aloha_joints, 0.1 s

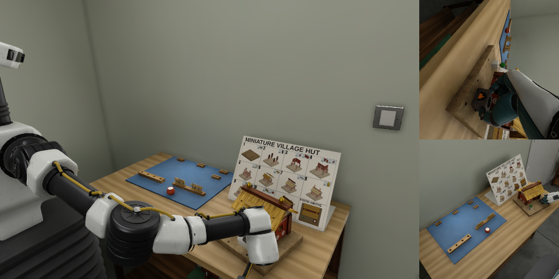R joints -6 76 66 139 -56 -143, 421 -605 52, 70 -15 -70, 22 97 1, 22, tips 15 21 124, 15 71 125, 7 45 62, -10 43 56, -22 42 51. Torso joints 322. Base. Camera -206 -894 665, 75 57 -33, 59 -81 -5
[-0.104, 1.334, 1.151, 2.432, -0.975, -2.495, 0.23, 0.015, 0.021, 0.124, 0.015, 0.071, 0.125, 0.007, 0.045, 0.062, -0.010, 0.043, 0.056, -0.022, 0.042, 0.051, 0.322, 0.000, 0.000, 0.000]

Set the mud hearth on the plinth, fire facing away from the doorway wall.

[-0.094, 1.319, 1.145, 2.414, -0.978, -2.495, 0.08, 0.015, 0.031, 0.122, 0.016, 0.062, 0.124, 0.007, 0.044, 0.063, -0.011, 0.043, 0.056, -0.022, 0.042, 0.051, 0.322, 0.000, 0.000, 0.000]
